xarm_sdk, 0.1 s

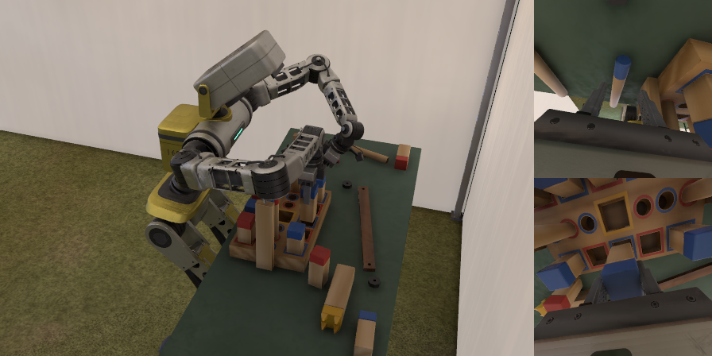R 353 -36 154, 0 0 -100, 2 100 0, 45. L 324 225 73, -51 -2 -86, -3 -100 4, 53. Base. Camera 641 -1367 1162, -25 78 -57, 95 30 0
right.set_servo_cartesian([353.2, -36.0, 153.6, -179.8, -0.2, 178.7])
right.set_gripper_position(345)
left.set_servo_cartesian([324.2, 225.4, 73.5, 177.6, 30.6, -2.8])
left.set_gripper_position(408)
base.move(0.0, 0.0, 0.0)

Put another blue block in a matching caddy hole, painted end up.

right.set_servo_cartesian([351.3, -33.9, 149.1, -180.1, -0.4, 179.5])
right.set_gripper_position(244)
left.set_servo_cartesian([321.2, 230.3, 66.3, 179.3, 29.8, -0.8])
base.move(0.1, 0.0, 0.0)
